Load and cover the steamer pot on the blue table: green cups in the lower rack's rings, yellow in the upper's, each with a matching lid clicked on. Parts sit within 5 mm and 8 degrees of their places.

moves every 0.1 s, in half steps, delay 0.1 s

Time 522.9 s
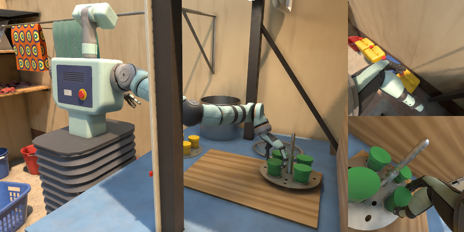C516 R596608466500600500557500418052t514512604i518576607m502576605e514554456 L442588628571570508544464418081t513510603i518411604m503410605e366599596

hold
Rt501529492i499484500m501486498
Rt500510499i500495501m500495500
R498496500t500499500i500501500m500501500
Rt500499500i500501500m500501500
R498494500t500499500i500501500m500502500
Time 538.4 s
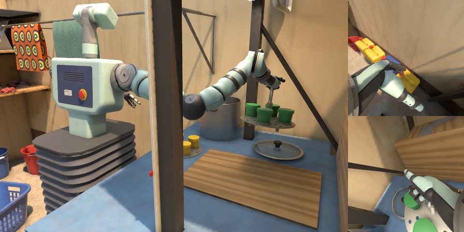C516 R600543513508549587586541469000t555580567i519539549m504538546e515548455 L442588628571570508545464418081t513510603i518411604m503410605e366599596

R461468555498476502500
R461472557498476500500
R461474557498476500500
R461476557498476500500
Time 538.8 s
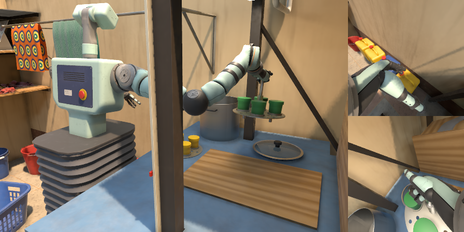C516 R592538526493549587590541484000t555580567i519539549m504538546e518545457 L442588628571570508544464418081t513510603i518411604m503410605e366599596

R463480557498478500500
R463480557498478500500
R461482557498476500500
R461484557500476500500
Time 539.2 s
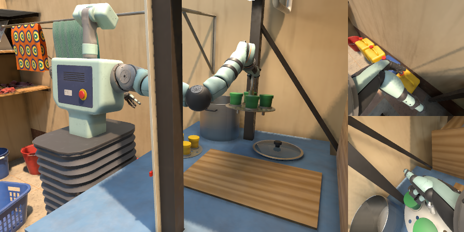C516 R584535539478549584591541500000t555580567i519539549m504538546e521542460 L442588628571570508545464418081t513510603i518411604m503410605e366599596

R461486557500478500500e515496524
R461488557498478500500e517494526
R461490555498476500500e515488524
R461492555498476500500e515484524
